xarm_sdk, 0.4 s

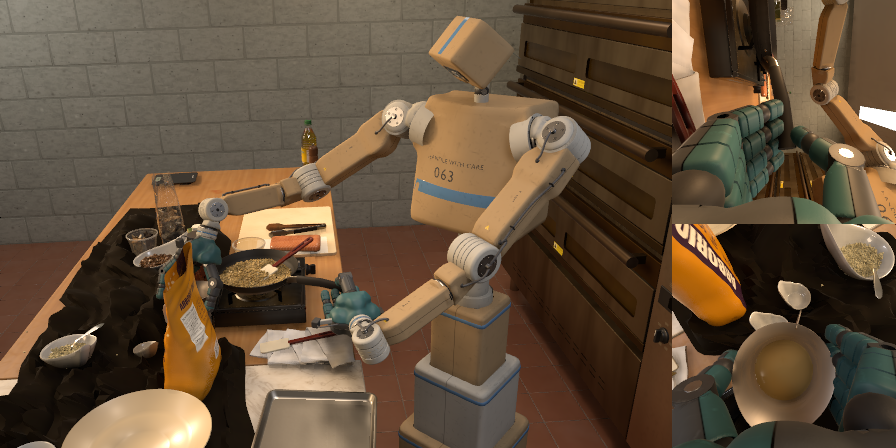R 631 -572 107, 53 12 -84, 22 -98 -1, 118, tips 0 -76 180, 43 68 183, 14 68 183, -14 68 183, -43 68 183. L 402 -185 166, -55 -83 0, -1 1 100, 9, tips 0 23 180, 43 -11 183, 14 -11 183, -14 -11 183, -43 -11 183. Camera 1466 777 953, -68 -62 -38, -67 75 -3
right.set_servo_cartesian([630.7, -571.8, 107.0, -179.5, -33.0, 12.2])
right.set_gripper_position(643)
right.move_thumb(0.0, -76.4, 179.5)
right.move_index(42.7, 67.6, 183.1)
right.move_middle(14.2, 67.7, 183.1)
right.move_ring(-14.2, 67.6, 183.1)
right.move_little(-42.7, 67.6, 183.1)
left.set_servo_cartesian([402.1, -184.6, 166.1, 89.9, -0.8, -33.5])
left.set_gripper_position(47)
left.move_thumb(0.0, 23.0, 179.5)
left.move_index(42.7, -11.3, 183.4)
left.move_middle(14.2, -11.3, 183.4)
left.move_ring(-14.2, -11.4, 183.4)
left.move_little(-42.7, -11.3, 183.4)

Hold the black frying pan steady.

right.set_servo_cartesian([630.2, -571.2, 107.3, -179.1, -32.9, 12.0])
right.set_gripper_position(695)
right.move_thumb(0.0, -79.8, 180.0)
right.move_index(42.7, 72.6, 183.1)
right.move_middle(14.2, 75.4, 183.0)
right.move_ring(-14.2, 72.6, 183.1)
right.move_little(-42.7, 72.6, 183.1)
left.set_servo_cartesian([402.0, -184.4, 166.8, 89.8, -0.8, -33.6])
left.set_gripper_position(0)
left.move_thumb(0.0, 12.8, 176.3)
left.move_index(42.7, -5.2, 180.7)
left.move_middle(14.2, -3.4, 180.4)
left.move_ring(-14.2, -3.5, 180.5)
left.move_little(-42.7, -5.2, 180.7)
